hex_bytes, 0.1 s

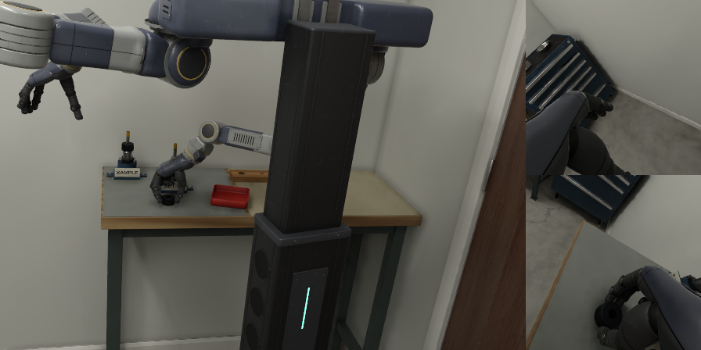R -195 686 1485, 0 100 0, -100 0 0, 31, tips 15 23 125, 24 69 126, 6 69 126, -10 41 66, -22 39 60. L -434 390 1254, 3 99 14, 97 0 -25, 96, tips 15 12 123, 21 -106 124, 4 -106 125, -13 -107 122, -28 -104 102. Base. Camera 704, 4 37 93, 99 -11 0

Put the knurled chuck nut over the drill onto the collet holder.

800800800800800800D4A8008677F58037CF7F680080F7F78017FF7EF80B7FF7F3800800800800800800000800800800800800800800800800800800800800800800800800800
